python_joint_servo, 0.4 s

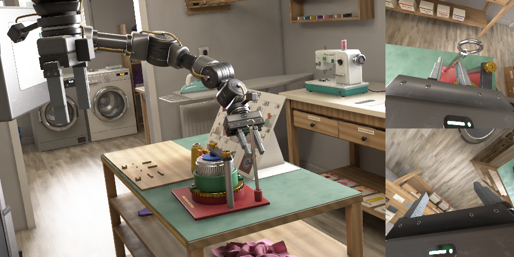R joints -15 128 14 116 -68 30 131, 397 -494 426, 0 0 -100, 0 100 0, 110. L joints 79 22 -107 61 -25 20 -110, 701 93 164, 26 -66 -71, -93 -37 0, 30. Torso joints 915. Base. Camera 676 -1294 557, -10 97 -22, 99 8 -10
right.servo_j([-0.270, 2.231, 0.244, 2.016, -1.190, 0.526, 2.294])
right.gripper.move(0.110)
left.servo_j([1.375, 0.388, -1.861, 1.064, -0.439, 0.346, -1.924])
left.gripper.move(0.030)
torso.move(0.915)
base.move(0.000, 0.000, 0.000)

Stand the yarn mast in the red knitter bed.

right.servo_j([-0.269, 2.231, 0.245, 2.017, -1.190, 0.526, 2.295])
left.servo_j([1.415, 0.465, -1.853, 1.170, -0.463, 0.326, -1.913])
